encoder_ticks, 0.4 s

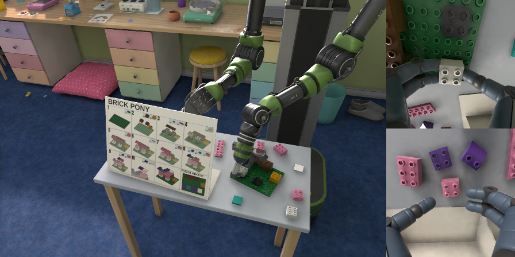R joints 18 1 92 -38 -82 -104, 449 -412 48, 1 0 -100, 4 100 0, 43, tips 0 -30 130, 12 29 131, -12 29 131. L joints -45 26 53 -23 -45 -142, 518 -179 19, -1 0 -100, 95 -32 -1, 27, tips 0 23 129, 12 -21 130, -12 -21 130. Torso joints 644. Base. Camera 1244 -96 848, -72 -26 -65, -30 95 -5
2252,2059,3097,1611,1114,864,43,0,-30,130,12,29,131,-12,29,131,1532,2347,2649,1782,1534,433,27,0,23,129,12,-21,130,-12,-21,130,644,0,0,2048

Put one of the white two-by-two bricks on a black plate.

2253,2060,3095,1611,1115,864,42,0,-30,130,12,29,130,-12,29,131,1532,2354,2627,1777,1547,440,12,0,18,127,12,-16,128,-12,-17,129,643,0,0,2048
